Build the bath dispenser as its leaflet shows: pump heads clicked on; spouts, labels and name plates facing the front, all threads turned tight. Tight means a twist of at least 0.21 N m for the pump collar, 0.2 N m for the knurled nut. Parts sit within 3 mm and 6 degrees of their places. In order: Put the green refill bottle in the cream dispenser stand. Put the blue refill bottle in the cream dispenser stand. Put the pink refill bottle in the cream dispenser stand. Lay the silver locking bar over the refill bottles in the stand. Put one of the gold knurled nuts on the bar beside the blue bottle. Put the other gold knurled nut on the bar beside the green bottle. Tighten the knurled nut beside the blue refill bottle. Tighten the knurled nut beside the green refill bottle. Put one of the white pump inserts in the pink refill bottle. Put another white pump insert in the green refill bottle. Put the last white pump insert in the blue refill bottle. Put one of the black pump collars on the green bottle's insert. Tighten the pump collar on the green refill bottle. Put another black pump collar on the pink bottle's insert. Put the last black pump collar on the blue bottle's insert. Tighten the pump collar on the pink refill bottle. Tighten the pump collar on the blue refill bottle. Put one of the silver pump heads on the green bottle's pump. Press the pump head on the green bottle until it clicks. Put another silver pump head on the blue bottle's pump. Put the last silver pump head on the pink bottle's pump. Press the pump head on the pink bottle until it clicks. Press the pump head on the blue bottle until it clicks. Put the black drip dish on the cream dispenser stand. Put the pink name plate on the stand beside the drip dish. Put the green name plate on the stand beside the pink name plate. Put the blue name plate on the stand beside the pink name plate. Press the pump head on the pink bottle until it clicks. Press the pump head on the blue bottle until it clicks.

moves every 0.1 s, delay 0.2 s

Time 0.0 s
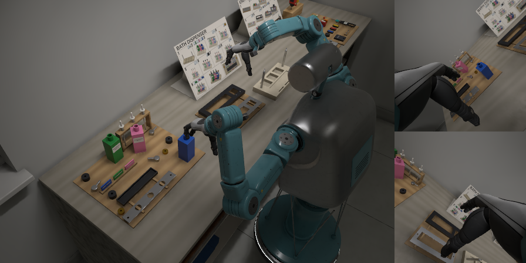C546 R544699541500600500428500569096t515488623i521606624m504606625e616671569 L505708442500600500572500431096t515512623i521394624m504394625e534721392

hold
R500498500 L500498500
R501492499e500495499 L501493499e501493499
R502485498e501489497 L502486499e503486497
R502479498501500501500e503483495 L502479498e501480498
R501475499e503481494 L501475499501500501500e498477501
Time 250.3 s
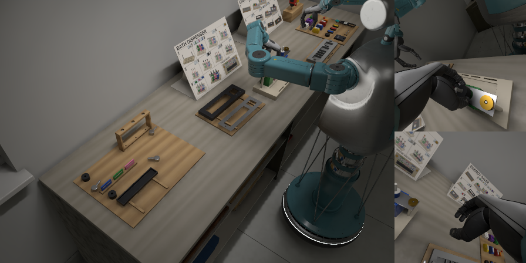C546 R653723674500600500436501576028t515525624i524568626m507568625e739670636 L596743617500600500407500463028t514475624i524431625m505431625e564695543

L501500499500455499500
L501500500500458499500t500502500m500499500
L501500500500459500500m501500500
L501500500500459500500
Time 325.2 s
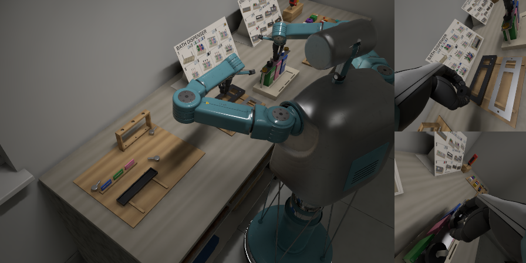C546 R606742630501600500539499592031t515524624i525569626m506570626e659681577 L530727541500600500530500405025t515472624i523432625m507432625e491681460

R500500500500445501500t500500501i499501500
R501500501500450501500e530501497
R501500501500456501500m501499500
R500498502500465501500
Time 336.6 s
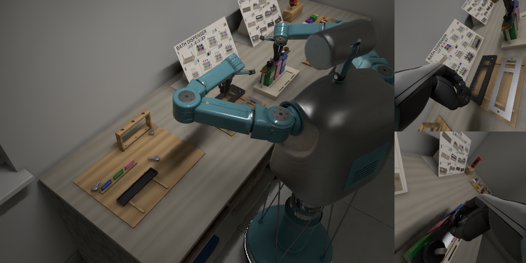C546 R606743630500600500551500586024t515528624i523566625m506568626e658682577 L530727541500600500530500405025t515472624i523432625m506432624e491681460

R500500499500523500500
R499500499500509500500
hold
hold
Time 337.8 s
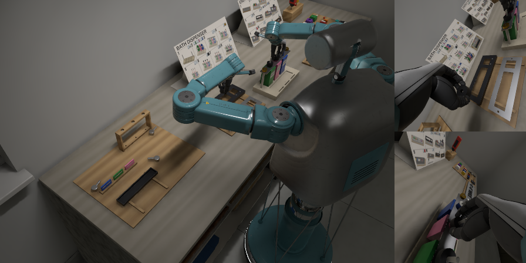C546 R606743630501600500565499576029t517526624i524569625m506570626e652682576 L530727541500600500530500405025t515472624i523432625m506432624e491681460

R501500500500444500500t499497500i500501500m500501500
R501500500499445500500m500499499
R500500501499450501500t499499500
R500500501500456501500e520501497
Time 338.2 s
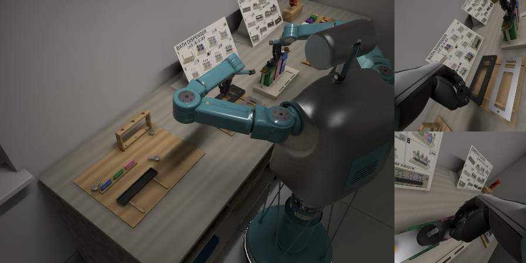C546 R606743630501600500490500599035t516523624i524572626m506573626e675679578 L530727541500600500530500405025t514472624i524432625m506432624e491681460

R501500501500464501500
R500498501500480501500
R500500501
hold
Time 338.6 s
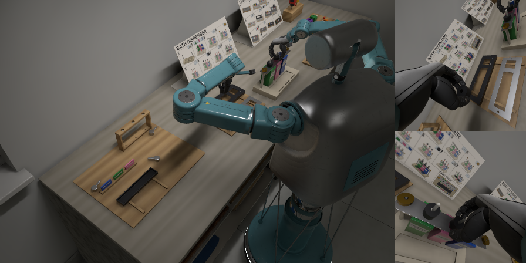C546 R606743630501600500432501573035t515522624i524572626m506572625e684680576 L530727541500600500530500405024t514472624i524432625m506432624e491681460

hold
R500500500500501500500t500504500i500496500m500496500
R500500500500502500500t500505500i500495500m500495500
R500500500500503500500i500495500
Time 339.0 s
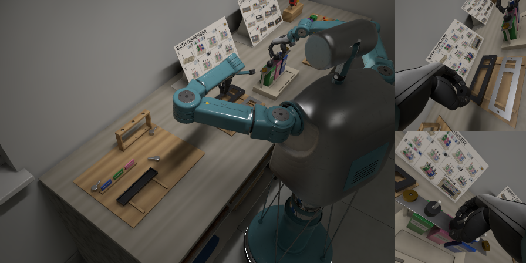C546 R606743630500600500428500569035t515522624i524572626m506572625e684681576 L530727541500600500530500405024t514472624i524432625m506432624e491681460

R500500500501505500500t500499500i500494500m500495500
R500500500500518500500t500506499i500497499m500498499e498500500
R500501500500532500500t502517495i499493497m500494497
R500501500500541500500t503528491i498489496m500490495
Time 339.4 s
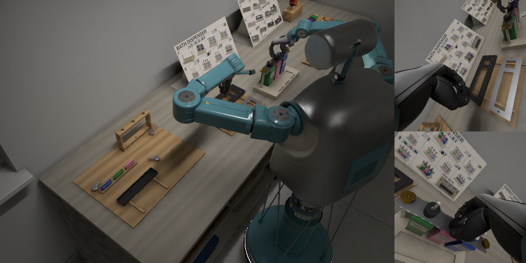C546 R606743630500600500433500575029t515523625i524566626m506567626e684681576 L530727541500600500530500405024t514472624i524432625m506432624e491681460

R500500500500546500500t503528490i498488496m500487495
R499500500500549500500t502520494i499491498m500490497 Lt502481495
R499500500500550500500
R500500500500551500500
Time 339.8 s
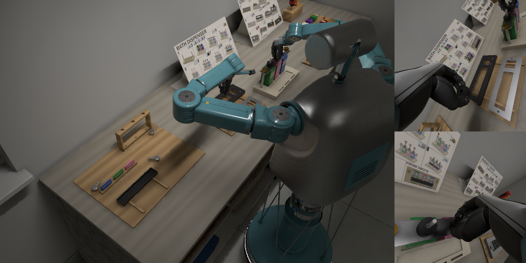C546 R606743630500600500488500599025t515527624i524566625m507568625e677680577 L530727541500600500530500405025t514472624i524432625m506432624e491681460

R500500500500551500500t503522493i498489497m499488496
R500500500500548499500t504525492i498488497m499486495
R499500499500544499500t504526491i498487496
R499500499500538500500
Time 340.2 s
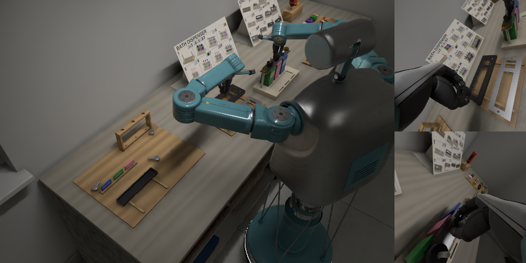C546 R606743631500600500559500581025t515527624i524566625m506568625e658681577 L530727541500600500530500405025t514472624i523432625m506432624e491681460

R500500499500523500500 Lt503481494
hold
R500500499500501500500
hold
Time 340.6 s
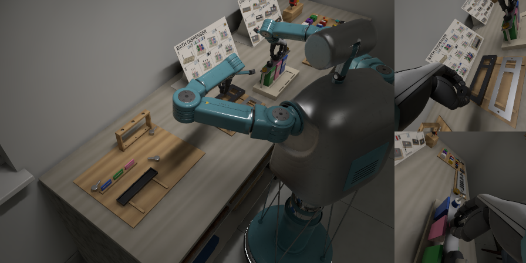C546 R606743630500600500588500547024t516528624i525566625m506568625e640686572 L530727542500600500530500405025t515472624i523432625m506432624e491681460

hold
R500500500500500500500
hold
hold
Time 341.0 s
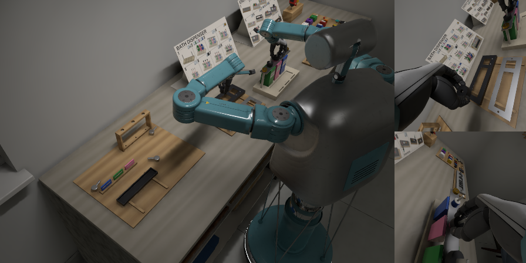C546 R606743630500600500589500546024t516528624i525566625m506568625e639686572 L530727542500600500530500405025t515472624i524432625m506432624e491681460

hold
R500500500500500500500
hold
hold
hold
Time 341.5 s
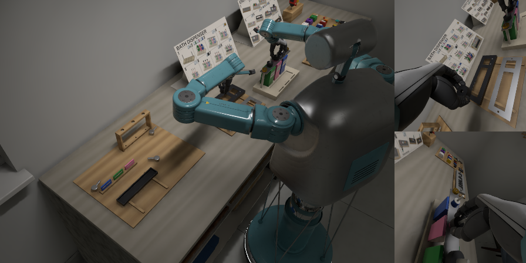C546 R606743630500600500589500545024t516528624i525566625m506568625e638686571 L530727542500600500530500405025t515472624i524432625m506432624e491681460

Rt502525492i497488496
R500500500500498500500t501512497i499494499m500494498
R500500500500494500500t501500500i501500500m500500501
R500500500500484500500t500499500i501501500m500501500
R500500500500473500500t500499500i500502500m500502500
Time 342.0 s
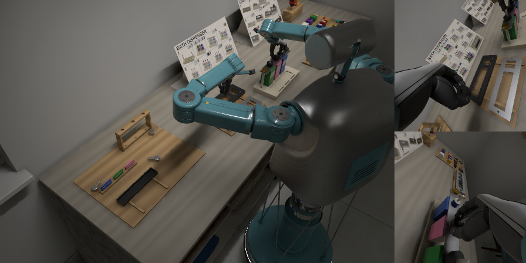C546 R606743630500600500589500546025t516527624i524566625m506568625e639686571 L530727541500600500530500405025t515472624i524432625m506432624e491681460

R501500500499460500500t499499500i499502500m500502500
R501500500499450500500t499497500i500503500m500503500
R501500500500446501500
R500500499500445501500
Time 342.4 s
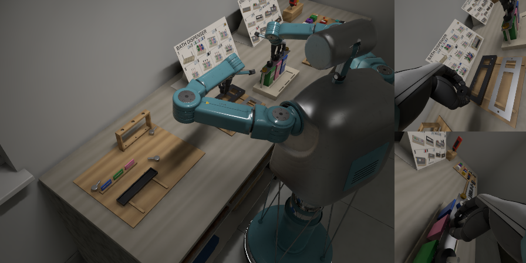C546 R606743631501600500565500576029t517525624i525569626m506570626e653682576 L530727541500600500530500405025t515472624i524432625m506432624e491681460

R500500499499444500500m500500499
R500499500499445500500i499501500m500499500
R500499501500451501500t499499500
R501500501500457501500e520501497
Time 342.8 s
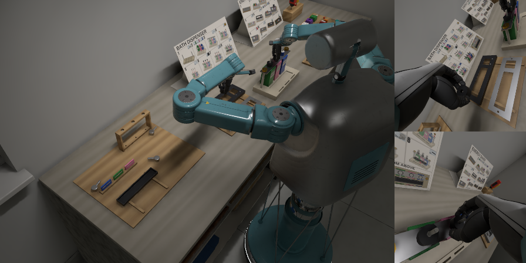C546 R606743630501600500490500599034t516523624i525571625m506572625e675680578 L530727541500600500530500405025t515472624i524432625m506432624e491681460

R500500501500465501500
R500499502500480501500
R500500501500493500500
hold
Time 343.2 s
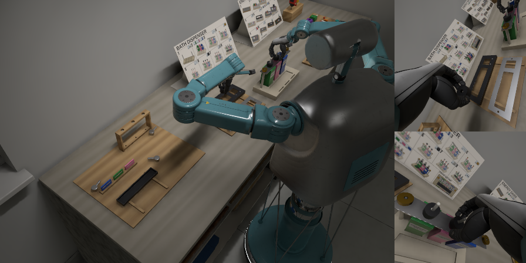C546 R606743630500600500432500573035t515522624i524571626m506571626e684681576 L530727541500600500530500405025t515472624i524432625m506432624e491681460

hold
R500500500500501500500t500504500i500496500m500496500
R500500500500502500500t500505500i500494500m500494500
R500500500500503500500
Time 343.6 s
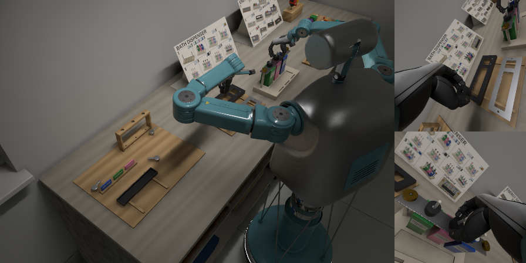C546 R606743630500600500428500569035t515522624i524571626m506571626e684682576 L530727541500600500530500405025t515472624i524432625m506432624e491681460

R500500500500506500500t500499500m500498500
R500501500500518500500t501510498i499496499m500496498e496500501
R500501500500531500500t502521494i498491497m500491496
R500501499500541500500t503529490i498487496m499487494
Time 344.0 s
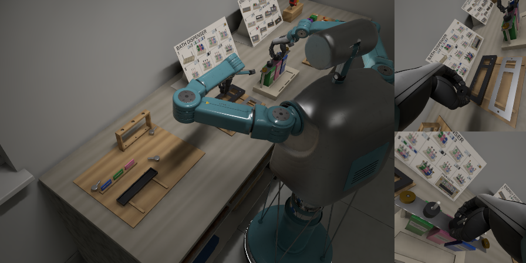C546 R606743630500600500434500575029t515524624i524567626m506567626e684681576 L530727541500600500530500405025t515472624i524432625m506432624e491681460

R499500500500547500500i498487496
R499500500500549500500t503527491i498486496m499486495
R499500500500550500500
R500500500500551499500 Lt501480493
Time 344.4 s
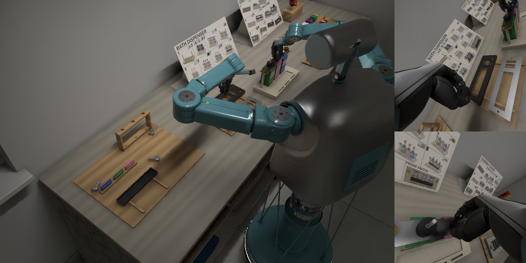C546 R606743630500600500489500599024t515527624i524566625m506566625e678680577 L530727541500600500530500405025t515472624i524432625m506432624e491681460

R499500500500551499500
R499500499500548500500
R499500499500543500500
R500500500500538499500
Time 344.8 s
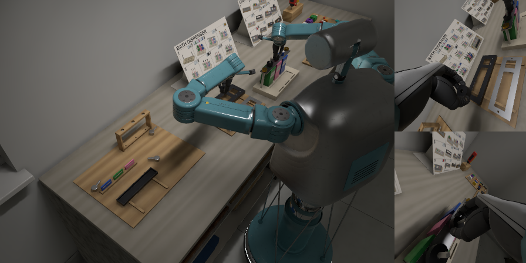C546 R606743631500600500558500581024t515527624i524566625m505566625e658682577 L530727541500600500530500405024t515472624i524432625m506432624e491681460

R499500500500524499500
R499500499500509500500
hold
hold
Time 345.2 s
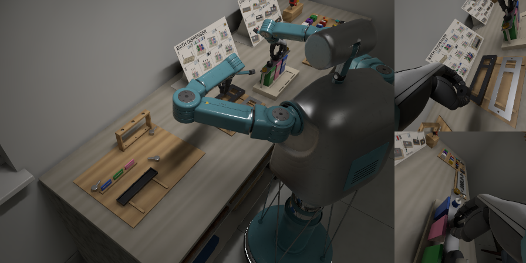C546 R606743630500600500588500548024t515527624i524566625m505566625e639686572 L530727541500600500530500405024t515472624i524432625m506432624e491681460

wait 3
R500499501
hold
hold
R500499500500499500500t503522493i498489497m500489496
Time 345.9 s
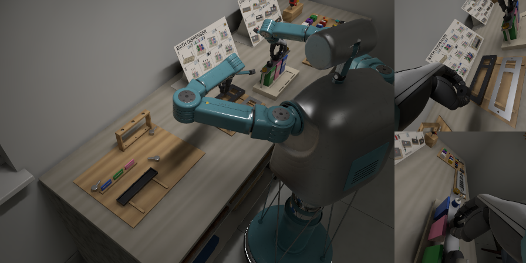C546 R606743630500600500588500548024t515527624i524566625m505566625e639686572 L530727541500600500530500405024t515472624i524432625m506432624e491681460

R500499500500496500500t501509498i499496499m500496499
R500499500500486500500t500499500i500501500m500501500
R500500500500474500500i500501500m500501500
R500500500500460500500t500498500i500501500m500502500
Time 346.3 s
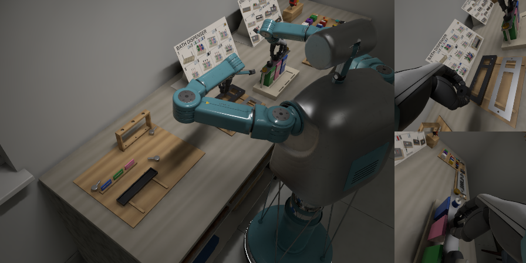C546 R606743631500600500587500550025t515527624i524566626m505566626e640686572 L530727541500600500530500405024t515472624i524432625m506432624e491681460

R500500500500450500500t499498500i500502500m500502500
R501500499500446501500t499496500i500504500m500503500
R501500499499445501500
R501500499499444500500t500498500
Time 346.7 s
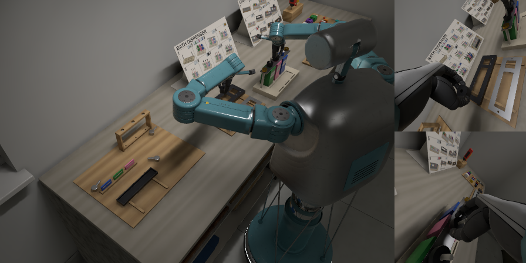C546 R606743631501600500548499588030t515524624i524568626m505569626e658681577 L530727541500600500530500405024t515472624i524432625m506432624e491681460

R500500500500445500500e542500497
R500500501500451501500t500501500m501501499
R501500501499457501500e518502498
R501500501499465500500
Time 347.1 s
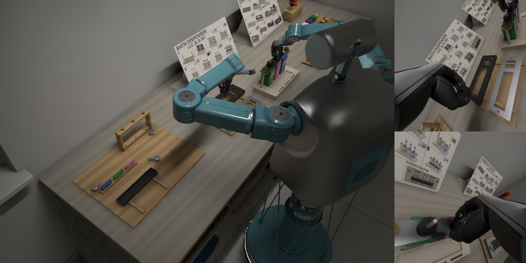C546 R606743630501600500470500595036t515521624i524572626m505571626e679680577 L530727541500600500530500405024t515472624i524432625m506432624e491681460

R500499501501480500500
hold
hold
R500501500499501500500t500501500i500498500
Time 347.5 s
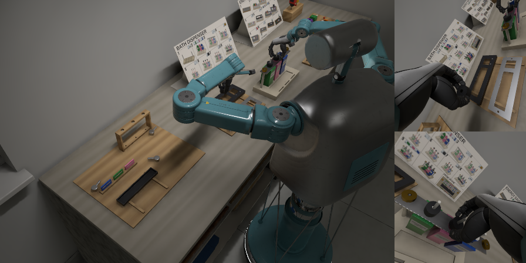C546 R606743630500600500428500570035t515522624i524572626m506572625e684681576 L530727541500600500530500405024t515472624i524432625m506432624e491681460

R500501501499502500500t500505500i500494500m500496500
R500501500500503500500
R500500500500506500500t500504500i500494500m500496500
R500500500500518500500t500499500i500499499m500496500
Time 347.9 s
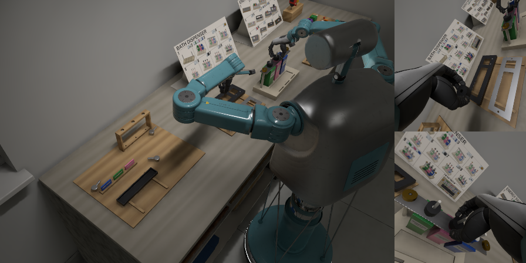C546 R606743630500600500429500570033t515523624i524570626m506571625e684682576 L530727541500600500530500405024t515472624i524432625m506432624e491681460

R500501500500531500500m500495500e493501501
R499500499500541500500t501502500i499497500m500501500
R499500500500547500500t502514497i499493499m500497499
R499500500500549500500t503525493i498487497m500491496
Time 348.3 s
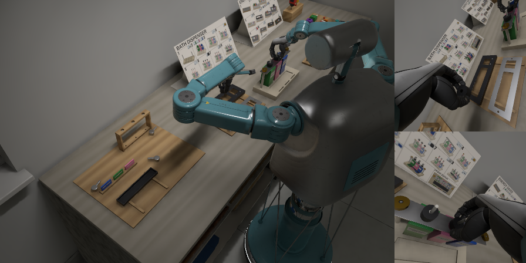C546 R606743630500600500448500586029t514523625i524567625m506567625e683681577 L530727541500600500530500405024t515472624i524432625m506432624e491681460

R500500500501550500500t503530490i498485495m499486494
R500500500501550500500t504528490
R500500500500551499500i498485495m499485494e447502494
R500500500500548499500t503523492i498487496m500488495
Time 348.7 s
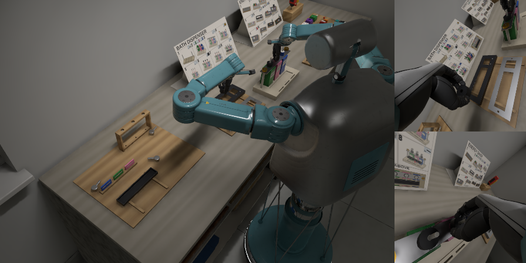C546 R606744630500600500516500599025t514527624i524565626m507568625e669681578 L530727541500600500530500405024t515472624i524432625m506432624e491681460

R499500500500543500500t504526491i498485495m500486495
R499500500500538500500t504527490i497485495
R500500499500524500500
hold
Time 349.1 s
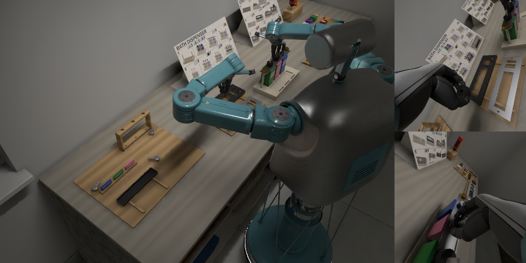C546 R606744631500600500576500565024t514527624i525564625m506568625e648684575 L530727541500600500530500405024t515472624i524432625m506432624e491681460

R500500500500501500500
hold
hold
R500500500500498500500t503522493i498488496m499488495
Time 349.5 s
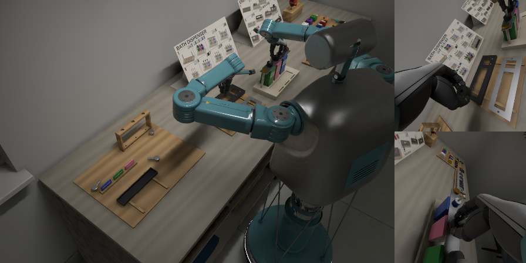C546 R606744631500600500588500547024t515527624i524565625m506568625e639686571 L530727542500600500530500405024t515472624i524432625m506432624e491681460

R500500500500495500500t501508498i499495499m500495499
R500500500500485500500t500499500i500501500m500501500
R500500500500473500500t500499500i500501500
R501500500500460500500t499499500i500501500m500502500
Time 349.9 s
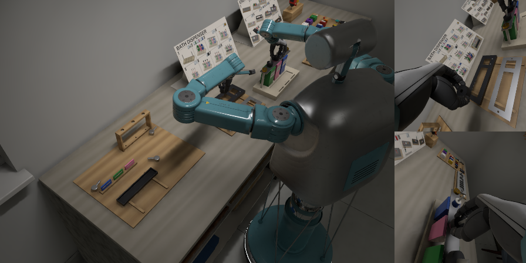C546 R606744631500600500587500549025t515527624i524565626m506568625e640686572 L530727541500600500530500405024t515472624i524432625m506432624e491681460

R501500500499450500500t499498500i500502500m500502500
R501500500499445501500t499496500i500504500m500504500
R501500500499444501500m500504500
R501500500500444501500m500501500
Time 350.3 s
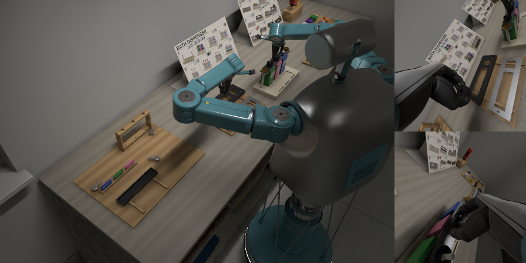C546 R606744631501600500549500587030t515524624i524567626m506570626e658681577 L530727541500600500530500405024t515472624i524432625m506432624e491681460

R501499500500445501500i500502500m500499500
R501499501500451500500e532501496
R501500501500456500500t501500500e519500497
R500499502500464501500 Lt503480494m500509497
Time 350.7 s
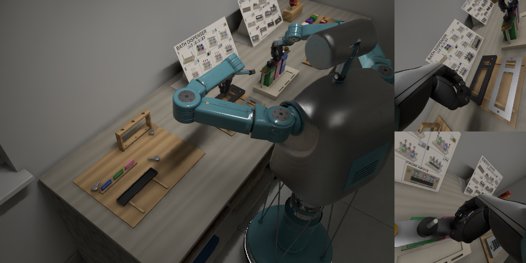C546 R606744630500600500470501595036t514521624i524571626m506573626e679681577 L530727541500600500530500405024t515472624i524432625m506432624e491681460

R500498502500480501500
hold
Rt500501500
hold
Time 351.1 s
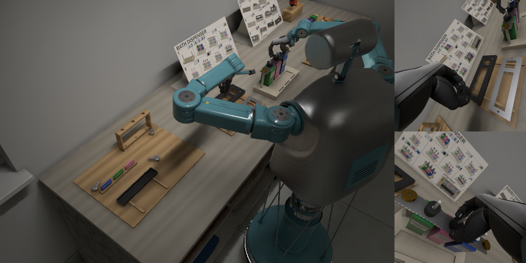C546 R606743630500600500428500569036t515521624i524572626m506572625e684681576 L530727541500600500530500405025t515472624i524432625m506432624e491681460

Rt500504500i499494500m500496500
R501501501500501500500t500504500i499493500m500495500
R500501500500502500500t500504500i500493500m500495500
R500500500500503500500t500499500i500498499m500495500
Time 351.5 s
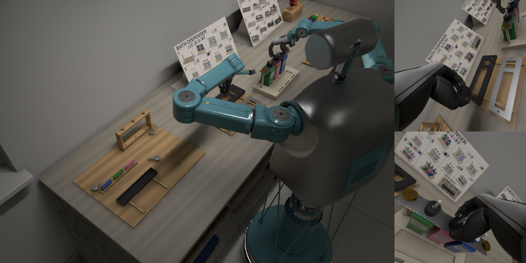C546 R606743630500600500428500569032t515523624i524569626m506570626e684682576 L530727541500600500530500405025t516472624i524432625m506432624e491681460

R500500500500507500500t500507498i500495498m500497498
R500501500500521500500t501519495i499490497m500493497e495498501
R500501500500534500500t503530490i498486496m499489495
R499500500500542500500m499488495
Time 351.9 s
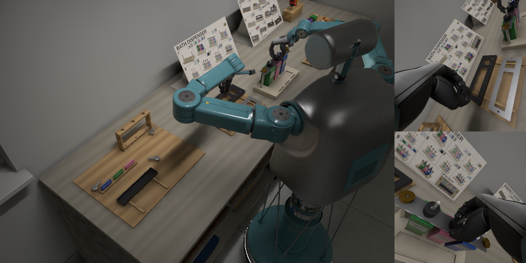C546 R606744631500600499435500576027t515524624i524566625m506567625e684681576 L530727541500600500530500405025t516472624i524432625m506432624e491681460

R499500500500547500500i497486496m499487495 Lt501480494
R499500500501550500500t505526491i497485495
R500500500501551500500
R499500500500551500500
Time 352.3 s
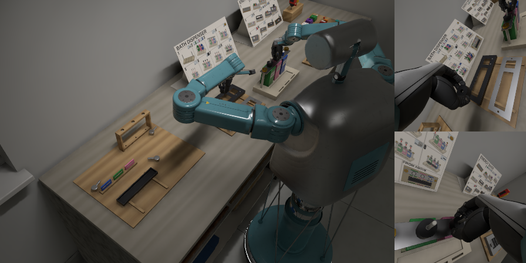C546 R606744631500600500492500600024t513527624i524565625m506567625e676680577 L530727541500600500530500405025t515472624i524432625m506432624e491681460

R499500500500550500500
R499500500500546499500
R499500500500542500500
R499500500500536500500
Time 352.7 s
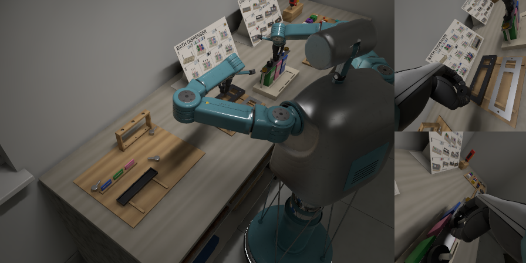C546 R606744631500600500561500579024t514527624i524565625m505566625e657682577 L530727541500600500530500405025t515472624i524432625m506432624e491681460

R499500499500521500500t506527491
R499500499500507500500
hold
hold
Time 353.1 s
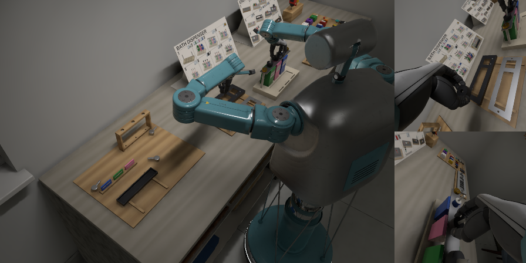C546 R606744631500600500588500547024t514527624i524565625m505566625e639686572 L530727541500600500530500405025t515472624i524432625m506432624e491681460

R500500500500498500500t504519495i498489497m500491497
R500499501500496500500t501506499i499497499m500497499
R500499501500486500500t500499500i500501500m500501500
R500500500500474500500t500499500i500501500m500501500
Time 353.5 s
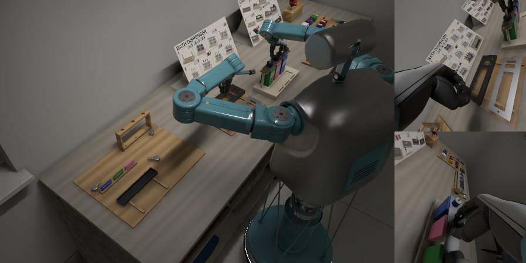C546 R606744630500600500587500549025t515526624i524566625m505566625e639686572 L530727541500600500530500405025t515472624i524432625m506432624e491681460

R500500500500460500500t500499500i500502500m500502500
R501500500500450500500t500498500i500502500m500502500
R501500499499446500500t499497500i500503500m500504500
R501500499499445500500e553492503
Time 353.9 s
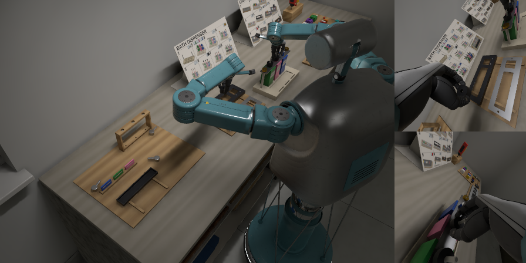C546 R606744631500600500557499582030t515524624i524568626m505569625e652682576 L530727541500600500530500405025t515472624i524432625m506432624e491681460

R500500500499444501500i500502500m500501500
R500500500499445501500t501500500
R501501500500451501500m501499500
R501501501500457501500m501500500e519502498
